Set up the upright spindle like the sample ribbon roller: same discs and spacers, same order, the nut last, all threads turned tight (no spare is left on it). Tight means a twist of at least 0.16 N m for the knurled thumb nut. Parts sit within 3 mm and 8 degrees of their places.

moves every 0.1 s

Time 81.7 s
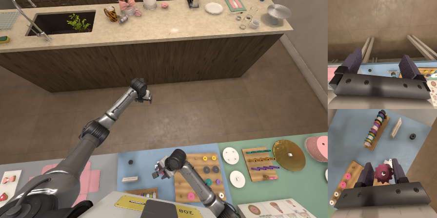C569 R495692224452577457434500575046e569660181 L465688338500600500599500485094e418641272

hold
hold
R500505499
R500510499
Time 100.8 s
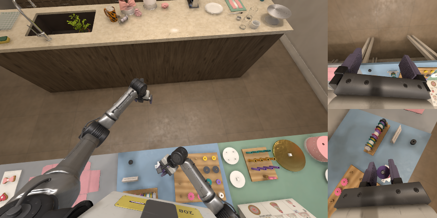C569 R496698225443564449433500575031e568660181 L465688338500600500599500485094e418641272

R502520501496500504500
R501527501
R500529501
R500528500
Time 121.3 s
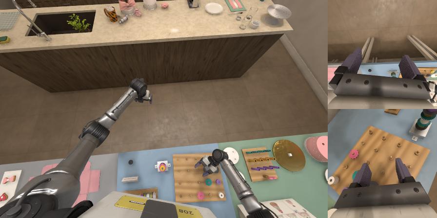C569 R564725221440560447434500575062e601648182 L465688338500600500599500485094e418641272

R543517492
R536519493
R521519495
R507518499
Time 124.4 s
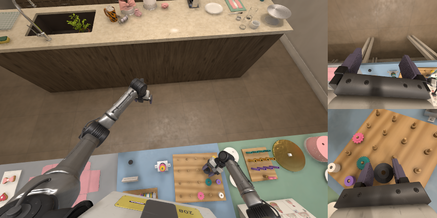C569 R575734219442562448433500574047e602648185 L465688338500600500599500485094e418641272

R460470502502501498500
R456471503502501498500
R456471503502500498500
R456472503503500497500
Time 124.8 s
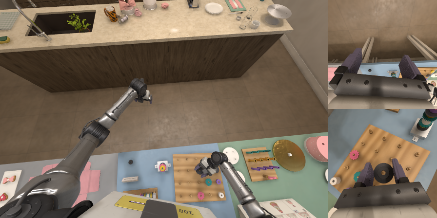C569 R557721220444566450433500575047e601647177 L465688338500600500599500485094e418641272

R457472503503500497500
R457471503502500498500
R457471503502500498500
R457472503503500497500
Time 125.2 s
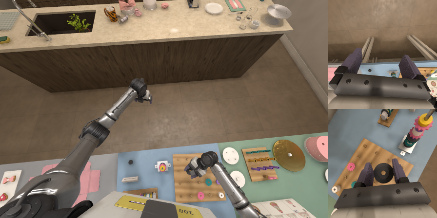C569 R538708221447571453433500575047e596649174 L465688338500600500599500485094e418641272

R457472503503500497500
R457471503502500498500
R457471503502500498500
R457474503503500497500
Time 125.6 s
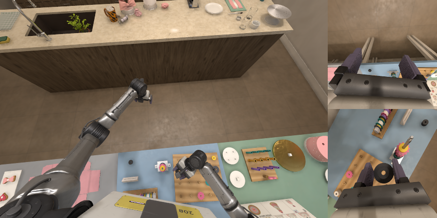C569 R521697222450574455433500574047e587654175 L465688338500600500599500485094e418641272

R456478503
R456487504501500499500
R459497504
R471505502
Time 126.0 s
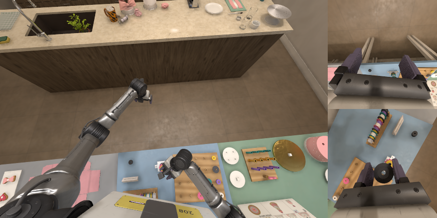C569 R502690224453577457433500574047e572659180 L465688338500600500599500485094e418641272

R484509501
R493507500
hold
hold
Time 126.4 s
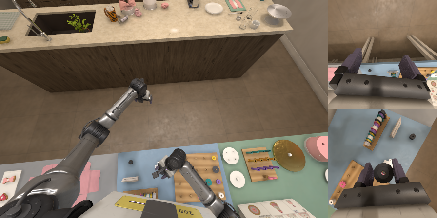C569 R495692225452577457433500574047e569660181 L465688338500600500599500485094e418641272

R501500500
R501501500
R501505500
R500510500
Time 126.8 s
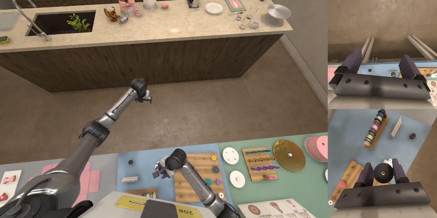C569 R495693225452577458433500574047e569660181 L465688338500600500599500485094e418641272

R498510498
R497507497
R498506498
R499506499
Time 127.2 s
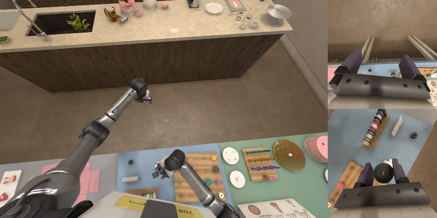C569 R495697224452577458433500575047e569660180 L465688338500600500599500485094e418641272

R501505501495501505500
R503505502490501511500
R504507504490500512500
R503512503492500510500
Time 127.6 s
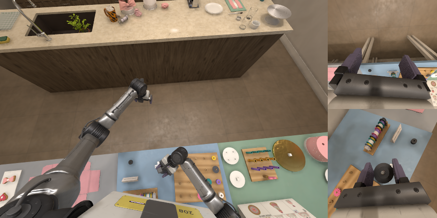C569 R496700225442564449434500575047e569660182 L465688338500600500599500485094e418641272

R501518501495500505500
R501522500
R500520500
R500514500500500500510
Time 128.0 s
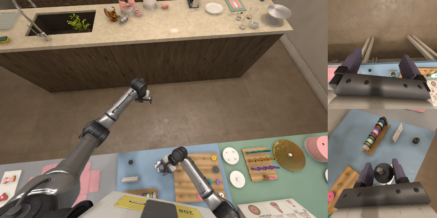C569 R496709225440560447434500575047e568661184 L465688338500600500599500485094e418641272

R500507500500500500507
hold
hold
hold
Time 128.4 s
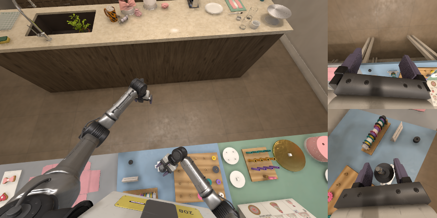C569 R496710225440560447434500575054e568661184 L465688338500600500599500485094e418641272

hold
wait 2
R507498506
R515496512
R527495516
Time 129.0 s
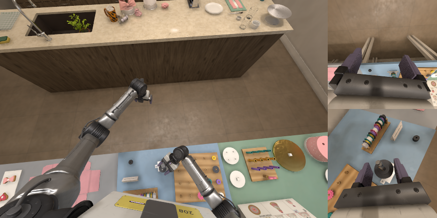C569 R498709226440560447434500575054e569661185 L465688338500600500599500485094e418641272

R536496513500500500491
R543501498
R546507481
R546511472
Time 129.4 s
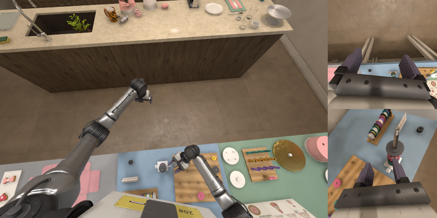C569 R517709227440560447434500575045e581657182 L465688338500600500599500485094e418641272

R546511473e528485475
R546511474
R546510473
R546511473
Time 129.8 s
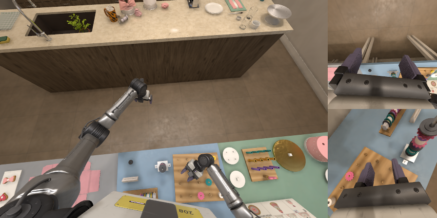C569 R535713216440560447434500575045e594650172 L465688338500600500599500485094e418641272

R546511474
R546511474
R546511473
R546510473
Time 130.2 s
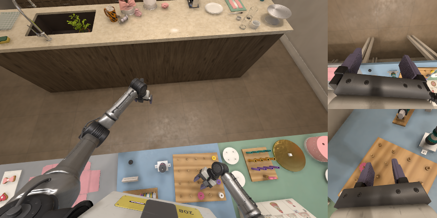C569 R558719203440560447434500575045e604641165 L465688338500600500599500485094e418641272

R546510473
R546511474
R546511474
R546510474
